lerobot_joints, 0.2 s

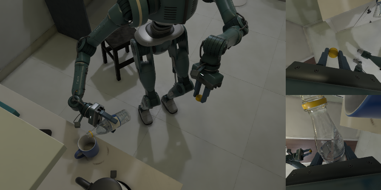R joints -23 44 27 79 -41 60 -26, 407 -484 903, 83 55 -11, 8 -31 -95, 56. L joints 80 -15 -55 60 -128 98 158, 529 -153 1085, 26 -22 -94, -96 -12 -24, 30. Torso joints 424. Camera 840 -540 1787, -49 23 -84, 44 90 -1
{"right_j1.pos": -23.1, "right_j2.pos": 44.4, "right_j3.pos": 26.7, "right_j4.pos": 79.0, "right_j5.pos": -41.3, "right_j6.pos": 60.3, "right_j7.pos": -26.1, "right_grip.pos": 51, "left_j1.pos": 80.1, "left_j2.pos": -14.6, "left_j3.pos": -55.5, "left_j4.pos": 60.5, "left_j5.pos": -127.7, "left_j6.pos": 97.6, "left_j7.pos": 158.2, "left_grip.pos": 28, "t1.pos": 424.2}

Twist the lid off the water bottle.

{"right_j1.pos": -23.2, "right_j2.pos": 44.6, "right_j3.pos": 26.4, "right_j4.pos": 78.9, "right_j5.pos": -39.9, "right_j6.pos": 60.7, "right_j7.pos": -23.5, "right_grip.pos": 46, "left_j1.pos": 80.0, "left_j2.pos": -14.6, "left_j3.pos": -55.5, "left_j4.pos": 60.6, "left_j5.pos": -127.7, "left_j6.pos": 97.6, "left_j7.pos": 158.3, "left_grip.pos": 0, "t1.pos": 424.4}
